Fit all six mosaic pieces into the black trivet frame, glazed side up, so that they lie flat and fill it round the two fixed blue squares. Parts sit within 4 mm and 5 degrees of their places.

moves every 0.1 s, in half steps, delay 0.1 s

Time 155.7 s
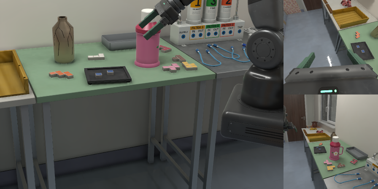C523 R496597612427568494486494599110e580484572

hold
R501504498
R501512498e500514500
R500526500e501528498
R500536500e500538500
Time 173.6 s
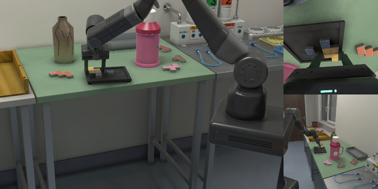C523 R446661684492592537402500479058e519552633

R516468500
R538470501
R563474503500498500500
R584484505
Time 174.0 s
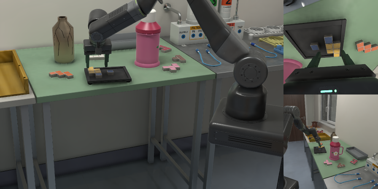C523 R450655684492592537402500478066e524547632

R599494506500498500500
R604498509502498501500
R605498512502498501500
R602498517500498500500
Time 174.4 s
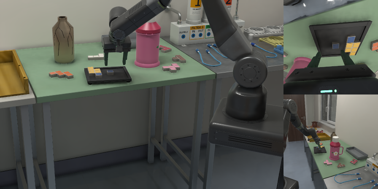C523 R471653686491592538403500477066e537538632

R599500522500498500500
R594500528501498498500
R590498533501498498500
R586498540500498500500
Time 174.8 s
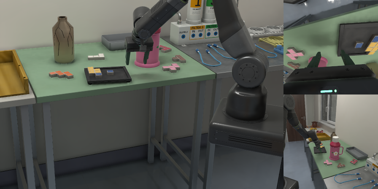C523 R493653691490592538403500475066e549531634

R583498548500498500500
R577500554503498500500
R574500559503498500500
R570498566
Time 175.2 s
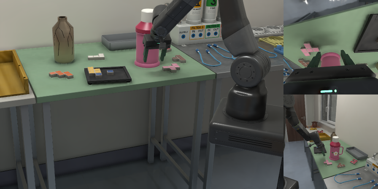C523 R513653703489592538404500473066e560528640

R565498572500498500500
R563498578501496498500
R559500583
R556504586503498500500
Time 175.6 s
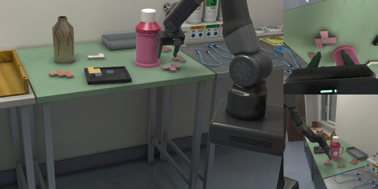C523 R526653718488592538404500471066e564529646

R553508586
R545512577
R534514562502498501500
R522510539
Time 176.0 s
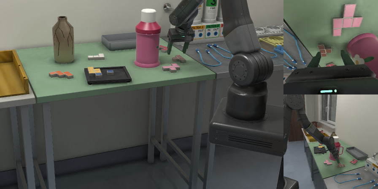C523 R537655736487591539405500469066e566532657

R512506517501500498500
R505502504
hold
hold
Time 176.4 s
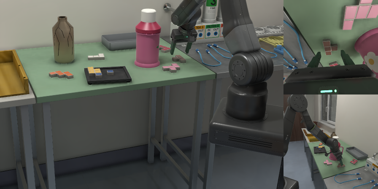C523 R541657742487591539405500469066e566534661

hold
hold
R500498497
R498498496
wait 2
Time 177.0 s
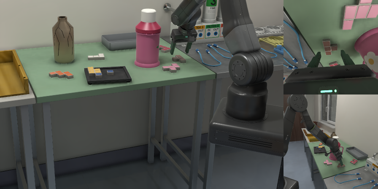C523 R540657742487591539405500469066e566534661

R500498497
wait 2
R500500500
R499504502
R498508506
R498512509
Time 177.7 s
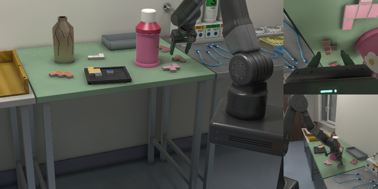C523 R540658743487591539405500469066e565535662

R498516506
R497518503
R500518500
R501516498
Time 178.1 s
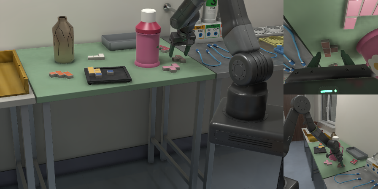C523 R539662744487591539405500469066e564536665

R501510498
R501504498
hold
hold
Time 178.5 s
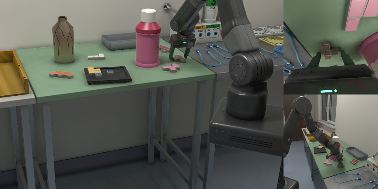C523 R539664744487591539405500469066e563538667

R500498497500500500472
hold
hold
hold
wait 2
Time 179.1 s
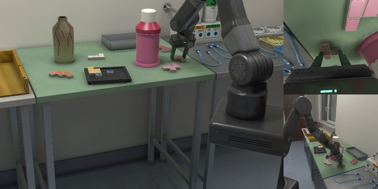C523 R539664744487591539405500469051e563538667

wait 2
R501490498
R501480498
R500468497
R498458493502498501500
R495456481500492500500
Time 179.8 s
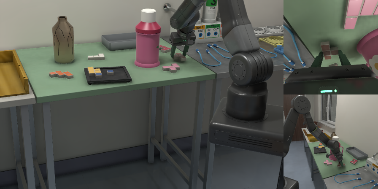C523 R539659744487591539405500469051e565535663

R488458464500486500500
R477466440500476500500
R470478418500466500500
R463488410500460500500
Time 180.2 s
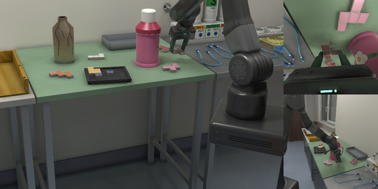C523 R536652736483591537409500458051e568531655

R458496410500458500500
R452498414500458500500
R448498418500458500500
R442500426499458502500
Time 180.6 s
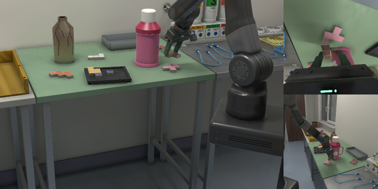C523 R526650715471591530429501429051e569526643

R437500435497458500500
R432498444498458499500
R426498451500458500500
R418500461499458502500
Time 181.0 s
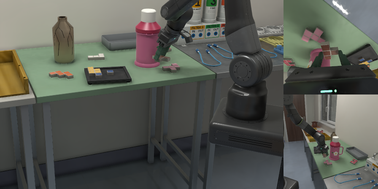C523 R513650702465591520452500412051e567526640

R412500471499458502500
R407500480500458500500
R403502485500458500500
R401506491499458502500
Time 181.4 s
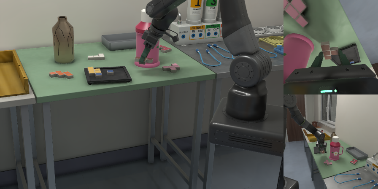C523 R494650695460591507482500402051e559529642

R402510496500460503500
R412514500502464501500
R430516499500472500500
R457512501499484502500
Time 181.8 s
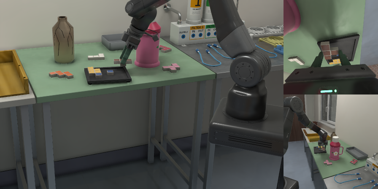C523 R471654694460591494515500401051e543539649

R479508501500492503500
hold
hold
hold
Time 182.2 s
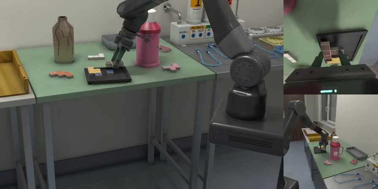C523 R466656694460591491521500402051e540541650

R501498498
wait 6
R503498500
hold
hold
hold
hold
R503502500
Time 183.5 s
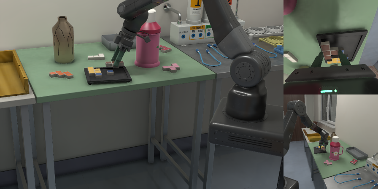C523 R466656695460591491521500402051e541541650

R503504500501500498500
R501504498
R501504498
R501504498
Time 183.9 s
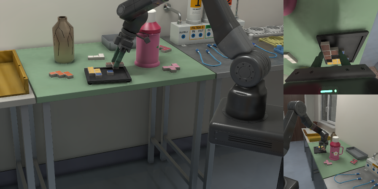C523 R467657695460591492521500402051e540541650

R501506498
R501506498
R501506498
R503506500
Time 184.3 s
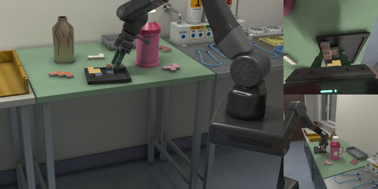C523 R467659695460591492521500402051e539542651

R502508501
R500508500
R503508497
hold
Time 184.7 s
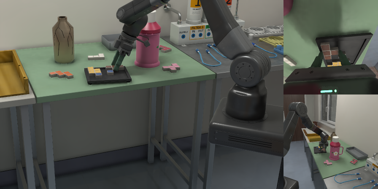C523 R466661695460591492521500402051e538543652

hold
hold
R503500500500500500510
R503500500500500500507
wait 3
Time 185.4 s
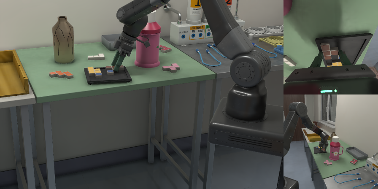C523 R467661695460591491521500402058e538543652

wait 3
R501490498
R500484497500500500509
R497476497500498500500
R488474495500496500500
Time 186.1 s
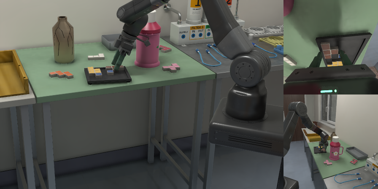C523 R467659695460591491521500402058e539542651

R468474492499492502500
R447480485499486502500
R429490480499482502500
R415496477499478502500
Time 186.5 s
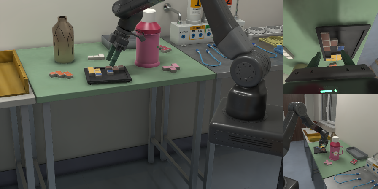C523 R458654693461591487529499404067e534545650

R410498474499476504500
R410498474499478504500
R410500474499478504500
R411504476498478506500
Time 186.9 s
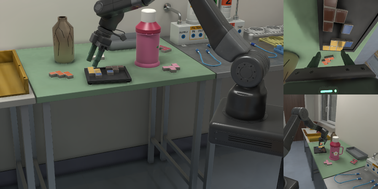C523 R437654687462590480546499411067e522555651

R423508480498480506500
R439508483499484504500
R463506488
R484504494500496503500
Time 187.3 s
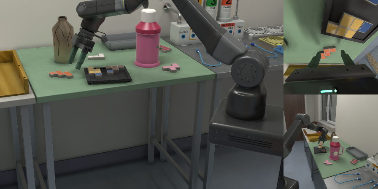C523 R422656683463589474557500418067e515564651

R496500499
hold
R501498498
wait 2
R500502497
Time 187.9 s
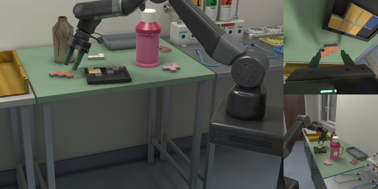C523 R420657683462589473558500419067e513566651

R495504496
R492508494
R494512492
R495518493
